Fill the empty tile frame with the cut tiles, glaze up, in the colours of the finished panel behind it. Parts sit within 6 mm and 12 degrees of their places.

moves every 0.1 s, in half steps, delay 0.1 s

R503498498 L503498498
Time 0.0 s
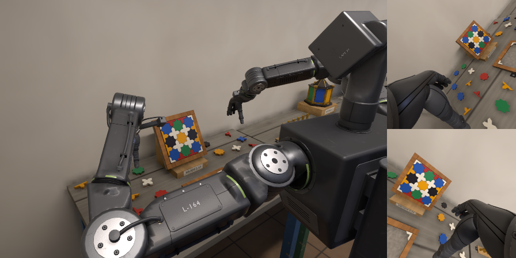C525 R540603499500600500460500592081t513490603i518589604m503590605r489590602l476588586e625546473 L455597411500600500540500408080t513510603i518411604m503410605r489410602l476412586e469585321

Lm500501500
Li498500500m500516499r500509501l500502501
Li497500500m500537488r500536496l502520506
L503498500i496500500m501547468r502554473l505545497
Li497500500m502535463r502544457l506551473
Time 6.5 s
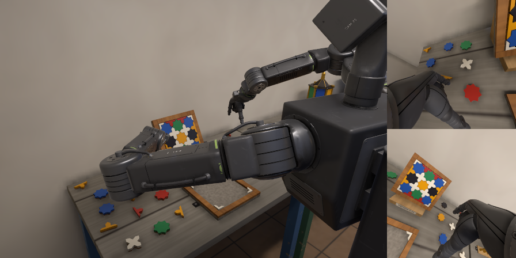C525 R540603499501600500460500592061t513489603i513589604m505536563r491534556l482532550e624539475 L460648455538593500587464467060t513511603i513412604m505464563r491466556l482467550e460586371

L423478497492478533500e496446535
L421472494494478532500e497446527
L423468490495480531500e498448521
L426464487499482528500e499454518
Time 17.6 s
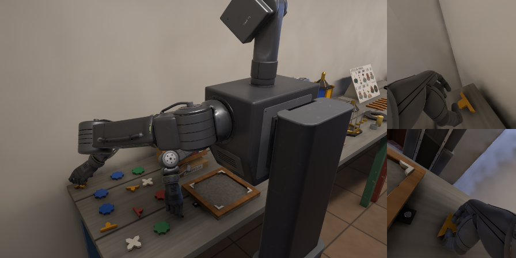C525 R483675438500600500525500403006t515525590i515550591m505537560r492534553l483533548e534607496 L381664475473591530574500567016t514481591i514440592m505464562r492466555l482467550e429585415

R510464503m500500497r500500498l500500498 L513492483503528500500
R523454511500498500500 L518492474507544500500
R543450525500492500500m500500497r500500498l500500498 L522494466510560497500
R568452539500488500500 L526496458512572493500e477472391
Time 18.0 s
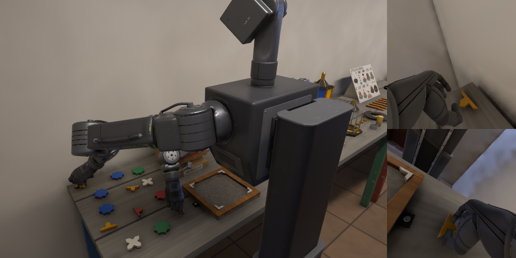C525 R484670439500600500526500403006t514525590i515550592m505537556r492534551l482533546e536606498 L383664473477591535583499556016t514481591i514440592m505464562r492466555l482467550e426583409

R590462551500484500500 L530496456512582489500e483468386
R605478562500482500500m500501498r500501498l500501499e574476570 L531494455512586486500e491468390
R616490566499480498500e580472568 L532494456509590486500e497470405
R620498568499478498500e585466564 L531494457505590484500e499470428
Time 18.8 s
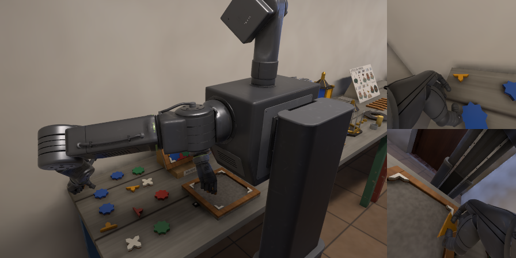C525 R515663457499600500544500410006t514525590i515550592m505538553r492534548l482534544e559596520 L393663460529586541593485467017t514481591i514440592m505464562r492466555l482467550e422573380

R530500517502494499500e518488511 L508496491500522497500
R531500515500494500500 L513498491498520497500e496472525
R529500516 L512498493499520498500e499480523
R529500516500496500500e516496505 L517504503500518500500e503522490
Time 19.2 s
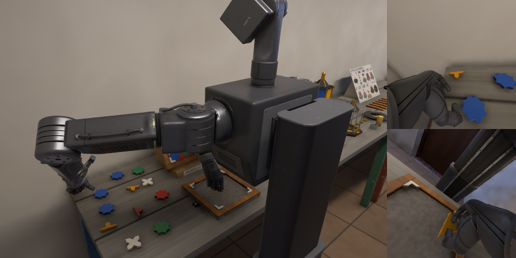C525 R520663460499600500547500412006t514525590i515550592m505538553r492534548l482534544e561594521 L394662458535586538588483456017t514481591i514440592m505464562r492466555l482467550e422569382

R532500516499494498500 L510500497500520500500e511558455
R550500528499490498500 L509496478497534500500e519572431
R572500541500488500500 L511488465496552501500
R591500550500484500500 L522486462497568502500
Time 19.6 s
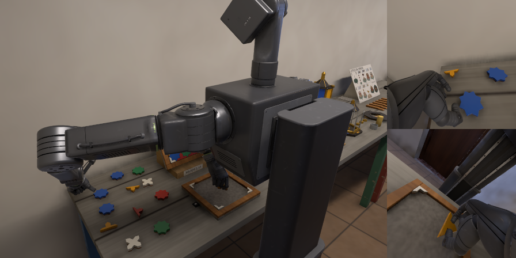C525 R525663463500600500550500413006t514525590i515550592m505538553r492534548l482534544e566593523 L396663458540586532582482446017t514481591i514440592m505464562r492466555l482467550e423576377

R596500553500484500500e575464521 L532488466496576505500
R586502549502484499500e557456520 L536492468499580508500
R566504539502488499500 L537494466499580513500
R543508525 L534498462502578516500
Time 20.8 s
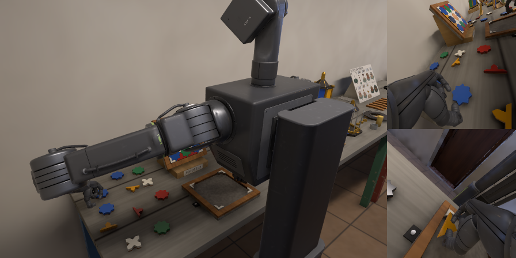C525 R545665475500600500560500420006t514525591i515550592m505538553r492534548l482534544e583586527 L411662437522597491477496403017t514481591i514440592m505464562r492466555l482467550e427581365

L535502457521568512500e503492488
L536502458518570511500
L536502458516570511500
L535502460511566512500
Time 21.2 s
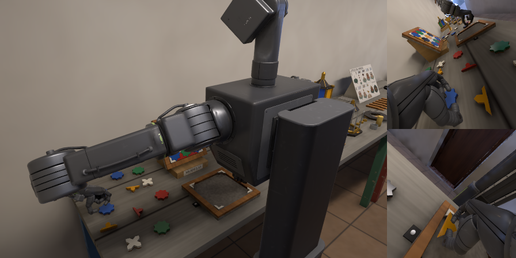C525 R545665475500600500560500420006t514525591i515550592m505538553r492534548l482534544e583586527 L417663429510599497437504423017t514481591i514440592m505464562r492466555l482467550e428580361

L532502462508562511500
L527502470506552511500
L521506477502538509500
L514508485500524507500
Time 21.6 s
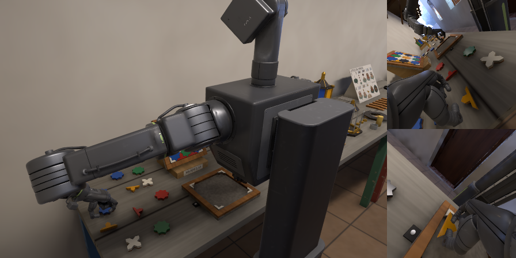C525 R545665475500600500560500420006t514525591i515550592m505538553r492534548l482534544e583586527 L421664423503600500416503446017t514481591i514440592m505464562r492466555l482467550e429579360

L508510491499514506500
L506508495
hold
hold
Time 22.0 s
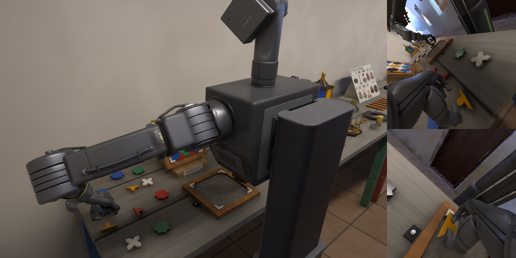C525 R545665475500600500560500420006t514525591i515550592m505538553r492534548l482534544e583586527 L423665422500600500410500456017t514481591i514440592m505464562r492466555l482467550e429580360

hold
R502512499499500498500 L504518499
R500524500 L506534501
R500530500 L506544501
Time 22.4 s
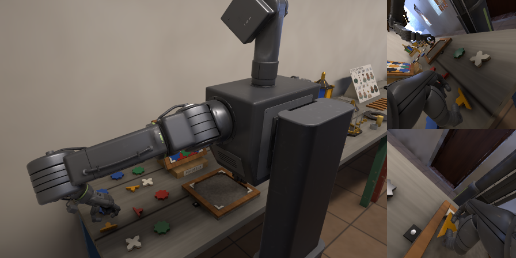C525 R545666475500600500560500420006t514525591i515550592m505538553r492534548l482534544e582586527 L423667421500600500410500456017t514481591i514440592m505464562r492466555l482467550e429580360

R500528500499500498500 L503540500500500500500
R502522499 L504532499
R503516500 L503522498
L503512498
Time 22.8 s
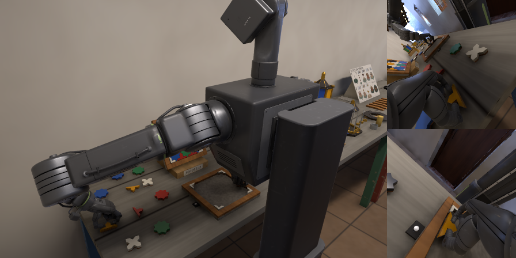C525 R545671475501600499560498420006t514525591i515550592m505538553r492534548l482534544e581589526 L423674422500600500410500456017t514481591i514440592m505464562r492466555l482467550e428584363

R503504500
L503500500
hold
hold
Rt501503499i501496499 Lt500495500i500505500
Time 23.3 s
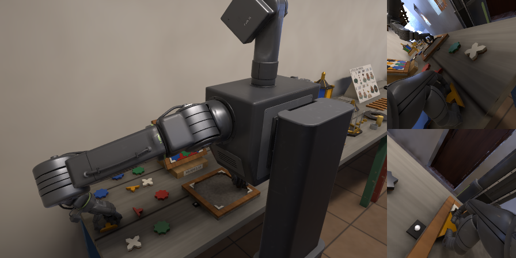C525 R545672475501600499560498420006t514525591i515550592m505538553r492534548l482534544e581590526 L423675421500600500410500456017t514481591i514440592m505464562r492466555l482467550e428585364

Rt501500500i500499500
Rt500499500i500501500 Li501505500
Rt499498500i499502500 Li501505500
Rt499497500i500502499 Li501505500
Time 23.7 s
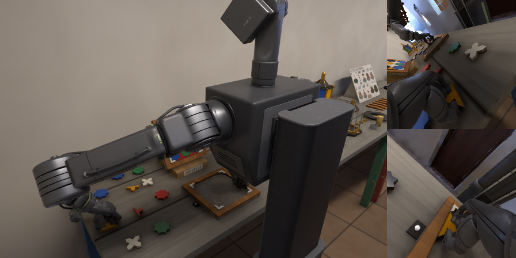C525 R545672475501600499560498420008t515524591i515551592m505538553r492534548l482534544e581590526 L423675422500600500410500456009t514476591i515445592m505464562r492466555l482467550e428585364

Rt500497500i500503499 Lt500498500i500505500
Rt499494500i499508499m500499504r500500502l500500501 Lt500497500i500506500
Rt500497500i499507500m500500505r500499505l501498502 Lt500500499i500501499
Rm500500505l500499504 Lt501498498i501503497m500500499r500500499l500500499
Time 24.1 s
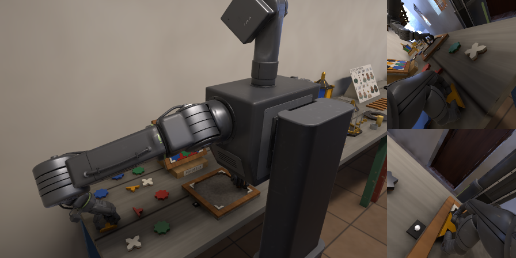C525 R545672475501600499560498420015t514519591i514557591m505537555r492534549l482534544e581590526 L423675422500600500410500456006t514475591i515449593m505464562r492466555l482467550e428585364

Rm500500505 L502500499t501495497i501505496m500500497r500500497l501500498
R502492499m500500504r500500502l500500502 L502492499t501494497i501506497
R502480499m500499504r500500502l501500501 L502478499t500493498i501507498m500500497l501500498
R508466504500504500500m500500502l501500501 L510464503500504500500i501507497m500500497r500500498l501500498
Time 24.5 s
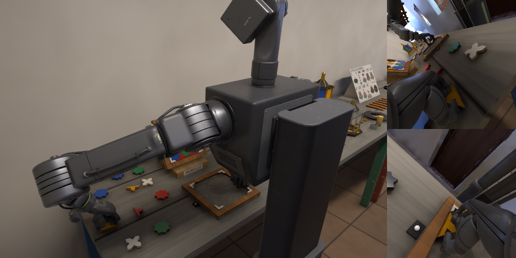C525 R545671475501600499560498420017t514519591i514560591m505537561r492533553l482532548e581590526 L423675421500600500410500456005t515475590i515450591m505464559r492466553l483467548e428585364

R520456510499510498500l500500501 L523454511500510500500r500500498
R535458521498524497500r500500501l500500501 L544450522500520500500m500500497r500500498l500500498
R555472534496538495500l500500501e593464501 L566448536500530500500
R572488547496550495500 L589460546500540500500t501494497m500500498r500500498l500500498
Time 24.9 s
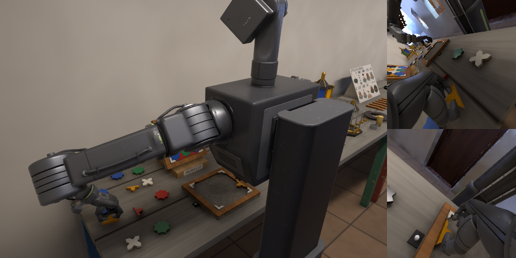C525 R548664477502600498553497416017t514519591i514560591m505537562r492533555l482532549e587586527 L427667424500600500407500463005t514475590i515450592m505463556r492466551l483467546e428582362

R583498556495558494500 L605474555500548500500e487514547
R589500561496564491500 L614488557500554500500m500499498r500499498l500499498e486526565
R593500563497568490500 L617494561500556500500e486532579
R595500562497568490500 L618498559500558500500e489536590
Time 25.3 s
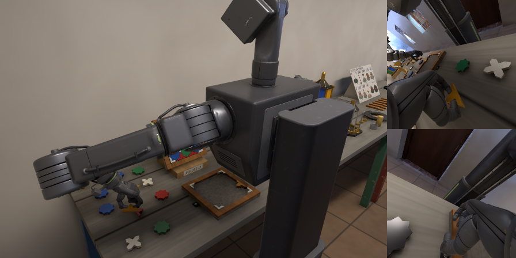C525 R564663488505600494517493402017t514519591i514560591m505537562r492533555l482532550e614579522 L447663434500600500400500495006t514475590i515450592m505463553r492466548l482467544e426585371

R595500562499568488500 L618498559500556500500e495540601
R595500562499568488500 L618498559502556499500r499499499l500499499e501540609
R595500562501568487500 L617498561502556499500e507534624
R592500561501568487500 L617498561502558499500e511514643
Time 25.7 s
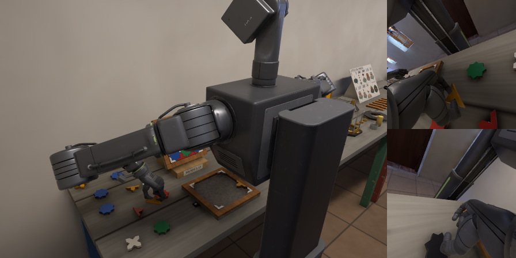C525 R578664497508599490481492402017t514519591i514560591m505537562r492533555l482532550e629575514 L465663443500600500403500524006t514475590i515450592m505462553r492465548l482466543e426590384

R592500561501566484500 L618498559500556500500e519494660
R588500559501564484500 L617498558500556500500e533484670
R582500554502558486500 L615498559500556500500e549482668
R569502543503548488500 L610498555500554500500e565484659
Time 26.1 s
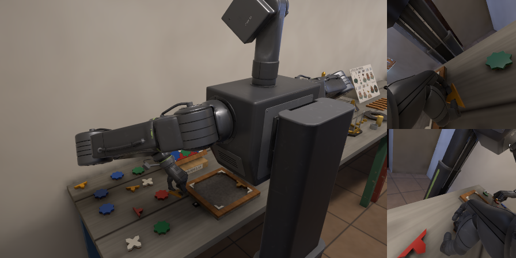C525 R594664507512598486445495417017t514519591i514560591m505537562r492533555l482532550e640571504 L485663454500600500416500554006t514475590i515450592m505462553r491465547l482465543e428590409

R551506532503536490500 L601498550500550500500e573482643
R533508521502524493500 L584500540500540500500e570482615
R517510510 L563504531502530499500e561486587
R507506502502506499500 L540506520502520499500e544488557
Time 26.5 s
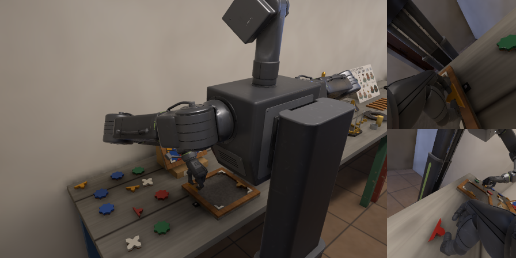C525 R602665513514598485429499430017t514519591i514560591m505537562r492533555l482532550e644570499 L501663462499600499434500575006t514475590i515450592m505462553r491465547l482465543e440588434

R502504499502502499500 L522508509502512499500e527494533
L510506503
hold
hold
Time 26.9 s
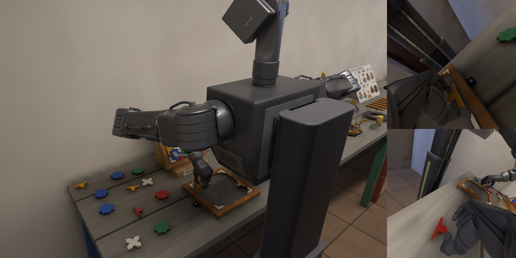C525 R603666513514598485428500431017t514519591i514560591m505537562r492533555l482532550e644570499 L505665464500600500440500580006t514475590i515450592m505462553r491465547l482465543e445586441

hold
hold
L500500497
R498498497 L498502497
R496496495 L496502495
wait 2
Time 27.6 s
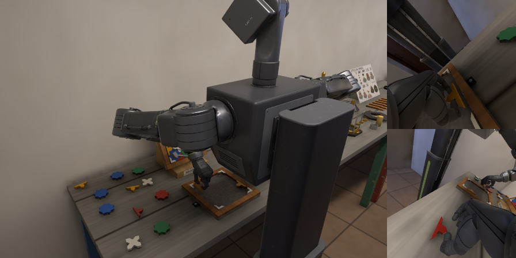C525 R603666513514598485428500431017t514519591i514560591m505537562r492533555l482532550e644570499 L505665464500600500440500580006t514475590i515450592m505462553r491465547l482465543e445586441

hold
hold
R502516489500492500500 L502512496
R506532481500486500500 L502524496499500498500
R506542481500484500500 L502530496
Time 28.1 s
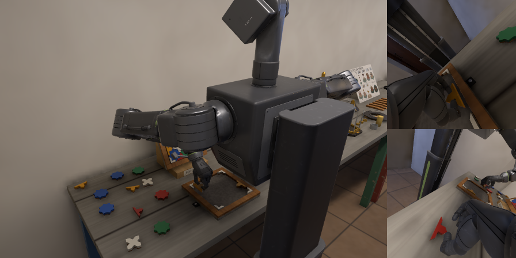C525 R603666513514598485428500430017t514519591i514560591m505537562r492533555l482532550e644570499 L505666464500600500440500580006t514475590i515450592m505462553r491465547l482465543e445587441

R505538486 L502528496t499494498i501508496r500499499
R502530493 L500522497
R502522496 L500516497
hold
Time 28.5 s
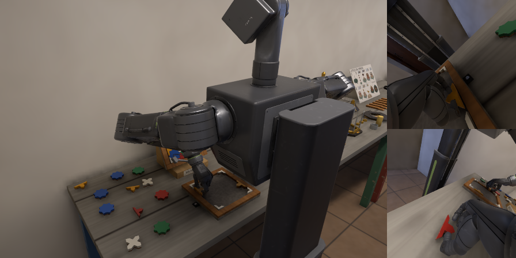C525 R603673511515598486433500425017t514519591i514560591m505537562r492533555l482532550e640572503 L505670464501600499440501580006t514475590i515450592m505462553r491464547l482465543e447590441

hold
hold
hold
hold
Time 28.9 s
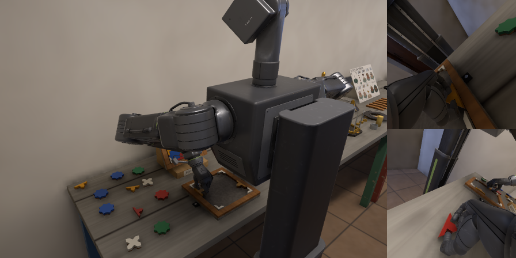C525 R604675511515598486433500425017t514519591i514560591m505537562r492533555l482532550e639573504 L505672464501600499440501580006t514475591i515450592m505462553r491464547l482465543e447591441

hold
hold
L498498497
hold
hold
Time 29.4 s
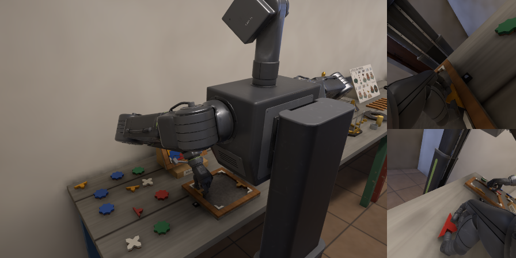C525 R604675511515598486433500425017t514519591i514560591m505537562r492533555l482532550e639573504 L505672464501600499440501580006t513475591i515450592m505462553r491464547l482465543e447591441

Rt500505500i500495500 Lt501497499i501504498
Lt501500500i500501500
Ri500495500 Lt500501500i500499500
Ri501495500 Lt500502500i500498500
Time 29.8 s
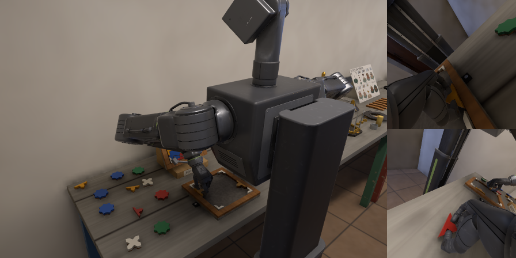C525 R604675511515598486433500425011t514523591i514556592m505537562r492533555l482532550e639573504 L505671464501600499440501580007t514475591i515449592m505462553r491464547l482465543e447591441

Rt501501500i501495500 Lt500503500i500498500
Rt501502500i501495500 Lt500503500i500497500
Rt500503500i500495500 Lt499507500i498490499m500501503r500501503l500501501
Rt500500499i500499499 Lt500504500i499490499m500500505l500501504
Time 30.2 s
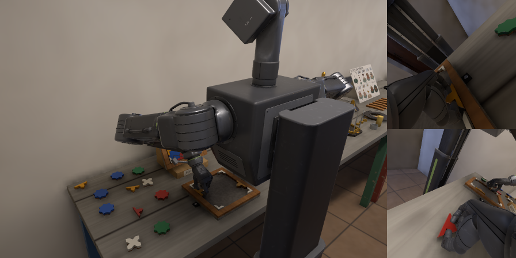C525 R603675511515598486433500425007t515524591i515551592m505537562r492533555l482532550e639573504 L505672464501600499440501580011t514479591i515446592m505463553r491464547l482465543e447591441

Rt500502498i501497498m500500499r500501499 Lt500502500i499493499m500500505r500502506
Rt500505497i501495497m500500497r500500498l500500498 Li500499500m500500505r500501503l501501505
R499492496t500506497i501494497r500500497l501500498 L500492497m500501505r500501505l501501504
R499478496t501507498i501493497m500500497 L500478497t501496499i501504499m500500503r500500503
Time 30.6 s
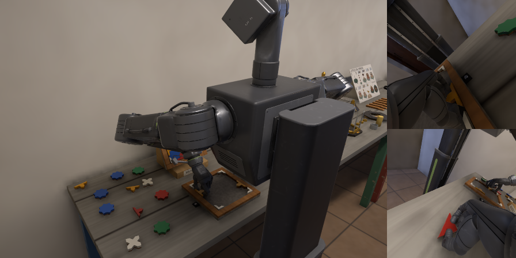C525 R604675511515598486433500425006t515525590i515550591m505537560r492534554l482532549e639573504 L505671464501600499440501580019t513482591i514438591m505463560r492466552l482467548e447591441

R491464492m500500497r500500498l501501498 L492464493t501500500i500501500m500500502
R481454481r500500498 L478454487502500499500r500500501e472464486
R463450467500502500500m500500497r500500498l500500498 L453458477505500496500t500501500
R442452448500504500500 L425472466505500494500
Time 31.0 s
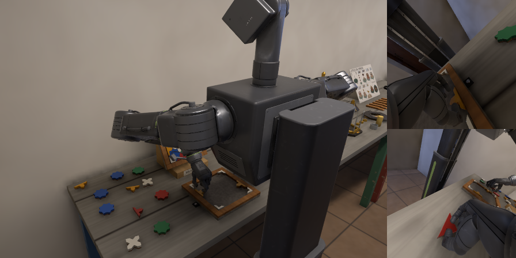C525 R602669509515598486433500425006t515525590i515550592m505537557r492534551l483533546e642571501 L503666463501600500440500580017t514481591i514440591m505463562r492466555l482468550e445588440

R423462432500506500500m500500498r500500498l500500498 L401488456506500491500
R409476420500508500500m500500498r500500498 L382496448506502491500e433480403
R402488413500508500500 L371498443507502490500e439476396
R396496410498508501500 L367498441508502491500e445474391
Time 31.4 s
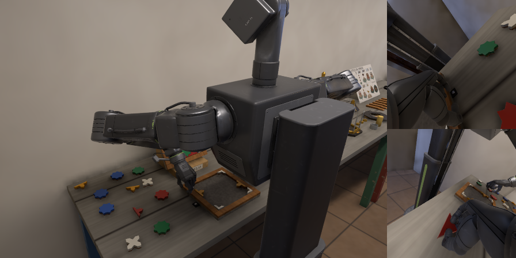C525 R589663499515598486431501428006t515525591i515550592m505537554r492533549l482533544e644570499 L487663456506600504440500580017t514481590i514440591m505463562r492466555l482468550e434583427

R395498408498508501500m500501499r499501499l500501499 L366500440508502491500e455480392
R395498408498510501500 L366500440508502491500e465482394
R396498405498510501500 L372500440506502491500e474482407
R396498405500510503500 L382500445506502491500e482478429
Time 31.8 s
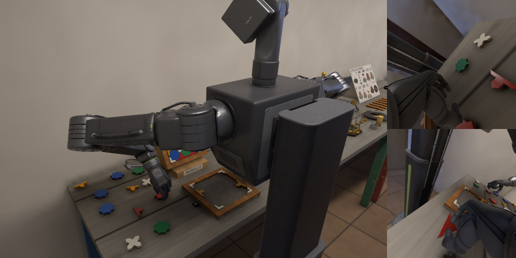C525 R571663484515598485428501431006t515525591i515550592m505538553r491534548l482534543e638573506 L464663447512599509441500581017t514481590i514440591m505463562r492466555l482468550e425579409

R396500405500508503500r500501499l500501499 L402502455505500494500e488476454
R395500408500508503500 L426506467505500496500
R394500407498508501500 L452510478
R396498405498510501500 L473510487
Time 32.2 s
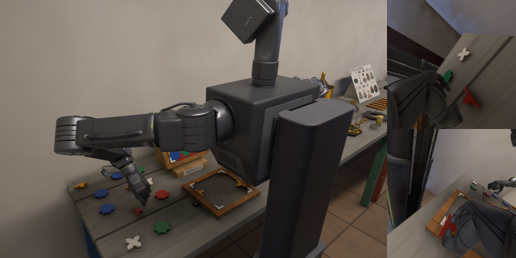C525 R554663469515598485424501434006t515525591i515550592m505538553r491535547l482535543e624581516 L448664440516598512441500581017t514481590i514440591m505463562r492466555l482468550e423576398

R399498410500510503500 L487508492
R407498417 L496504495500500500500
R423502430500506503500 L500502497
R442506448500506503500
